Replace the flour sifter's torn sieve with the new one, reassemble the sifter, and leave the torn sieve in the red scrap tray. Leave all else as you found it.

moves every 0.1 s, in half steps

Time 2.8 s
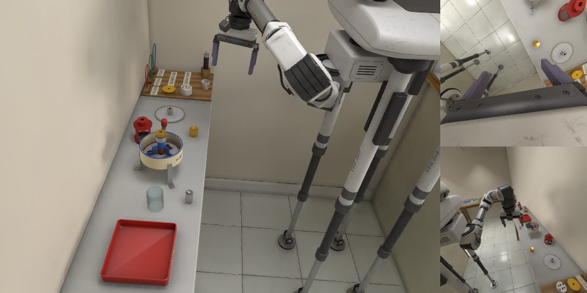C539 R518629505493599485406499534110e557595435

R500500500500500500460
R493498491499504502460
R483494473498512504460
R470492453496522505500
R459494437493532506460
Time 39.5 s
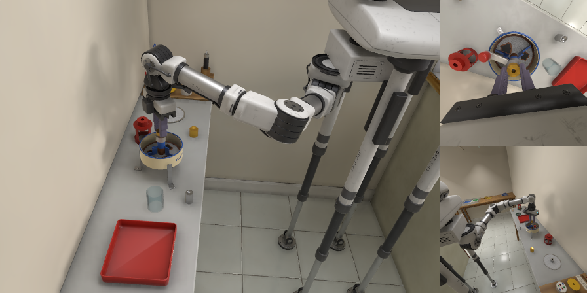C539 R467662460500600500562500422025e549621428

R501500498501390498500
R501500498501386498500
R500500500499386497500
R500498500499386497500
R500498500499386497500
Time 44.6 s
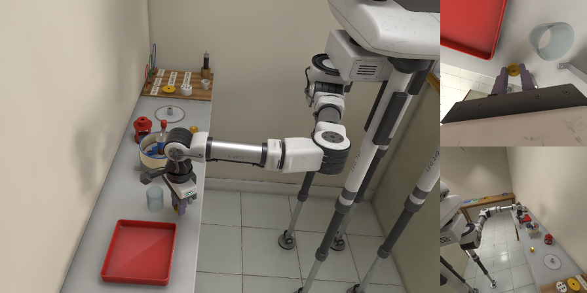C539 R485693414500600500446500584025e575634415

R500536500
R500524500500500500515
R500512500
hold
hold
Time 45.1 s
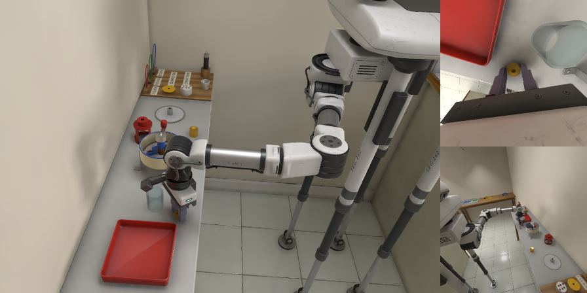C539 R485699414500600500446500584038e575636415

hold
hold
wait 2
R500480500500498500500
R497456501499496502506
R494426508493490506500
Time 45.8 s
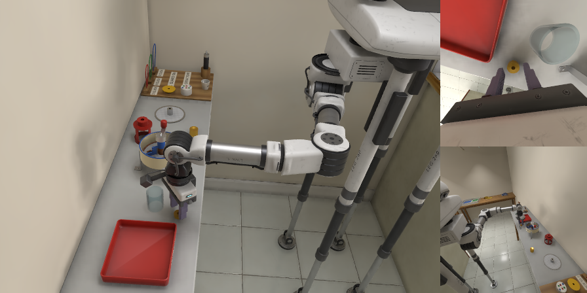C539 R485694414499600499444500583040e575634415

R490410518489486511500
R483404534486480513500
R480408548483478514500
R473416563483476514500e487448514
R469424572482476516500e477450518
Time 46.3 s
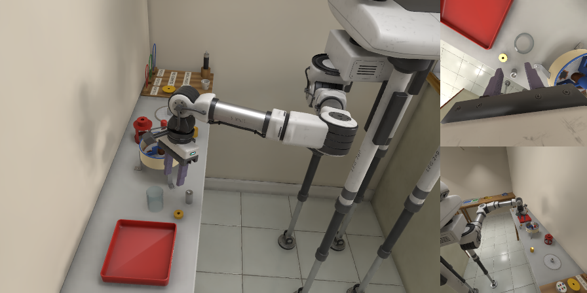C539 R480671425488598484430503571046e575621417

R467434582482476516500e466450523
R465442587482476516500
R463452591482476516500
R463460591483476514500e436472534
R464470589486478513500e428494532
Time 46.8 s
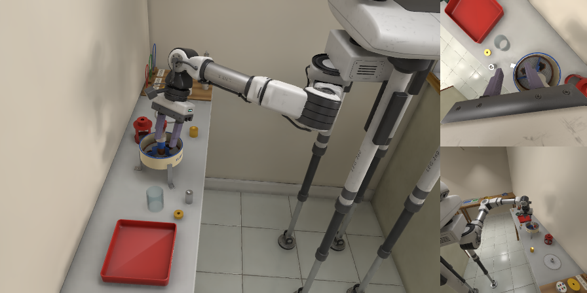C539 R471658447480592466416502555046e564609424

R467480584488482512500e429498533
R475494563490486509500
R486502542493492506500
R494506519
hold
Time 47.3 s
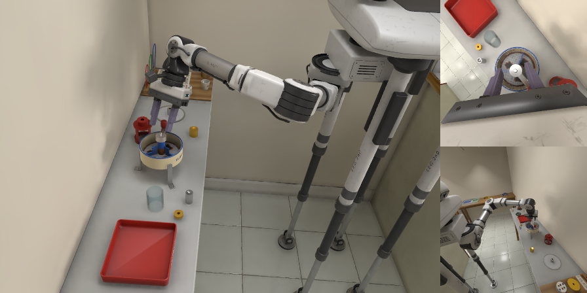C539 R466657459478588459412500547046e552608431

hold
hold
R500524500500496500500
R499546502500492500500
R499554502
R500542500
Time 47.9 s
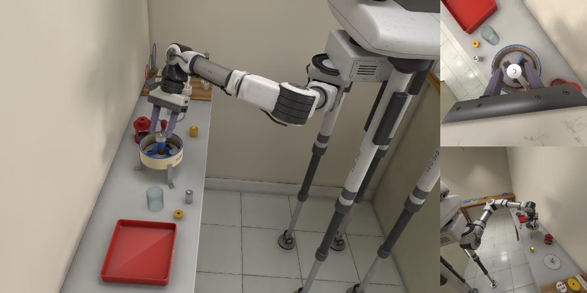C539 R466664460479588458410500544046e550611430

R502524501
hold
R500500500
R500498500500500500472
hold
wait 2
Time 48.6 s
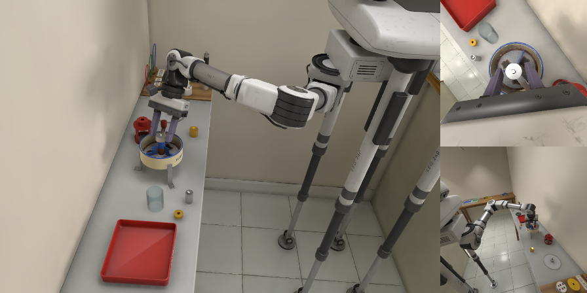C539 R466667460479588458410500544042e550612430

hold
hold
hold
hold
R500486500
R500472500
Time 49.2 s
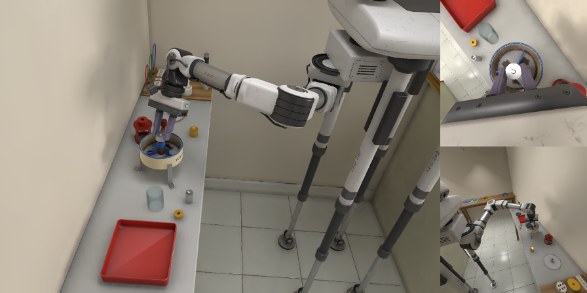C539 R466665460479588458410500545029e550612430

R500460500
R504456502
R518456510501502498500
R535464519503506499500
R562486537503510497500
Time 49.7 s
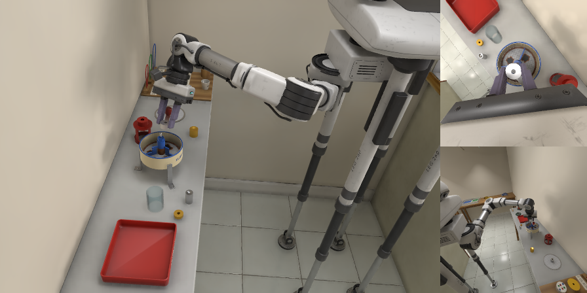C539 R471655462478589459412500547029e553607431

R581514550503514497500
R585548551504516495500
R574576545507516494500
R557600535507516494500
R540610528506516496500e504560476
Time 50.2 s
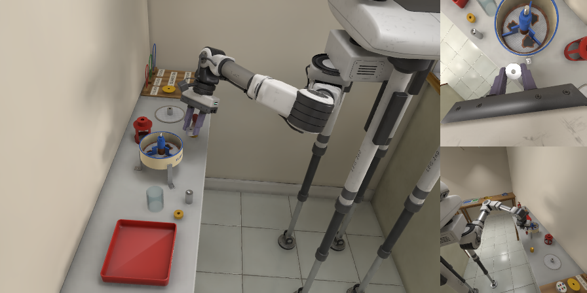C539 R489672473476591466419501559029e560611425

R524612519506514496500
R514604513506514496500
R508582506505510498500
R506556502503506499500
R502528501
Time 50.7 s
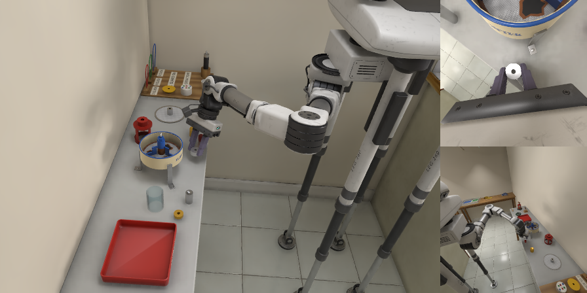C539 R492692475475593471424500565029e560624421

R499510502500502500500
hold
R500498500
hold
hold
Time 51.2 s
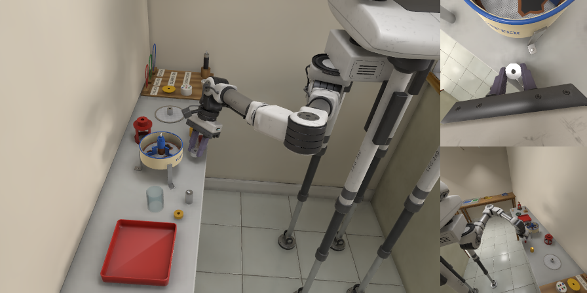C539 R492693476475593472425500566029e559624421

R500516500
R500532500
R500536500
R500526500500500500517
hold
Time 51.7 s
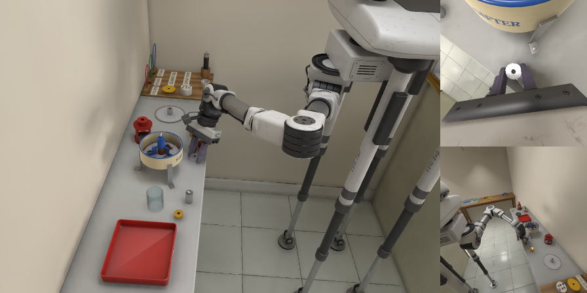C539 R492699476475593472425500566029e558627421

hold
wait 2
R500500500
hold
hold
R500476500500502500500
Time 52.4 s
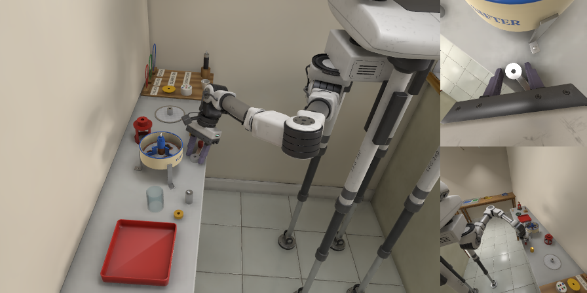C539 R492699476475593472425500566046e558628421

R498448499500506500494
R493416495499516502500
R482398490499526502500
R468388482498532504500
R456388475498536504500
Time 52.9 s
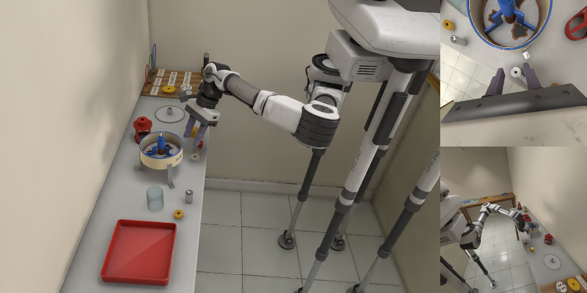C539 R487676473469592476439499579040e565618421

R443398465498538504500
R431408458498538504500
R423426452498534504500
R423444452498530504500
R438474461497522503500
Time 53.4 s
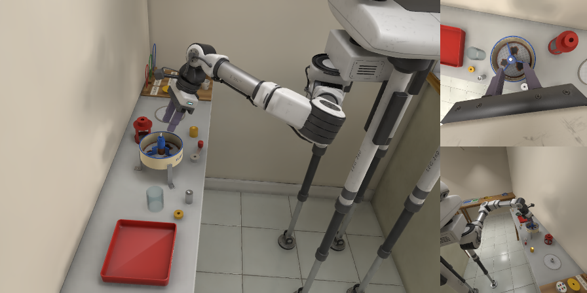C539 R470656462461591486464499593040e567615421

R457496473497514503500
R479506487499508502500
hold
R500500500
hold
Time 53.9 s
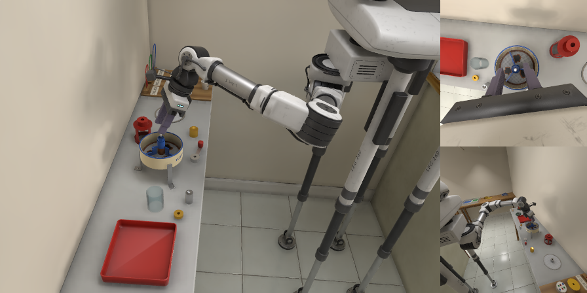C539 R466657460459590487469500595040e565617421

hold
hold
R500520500
R500542500
R500558500
R500560500
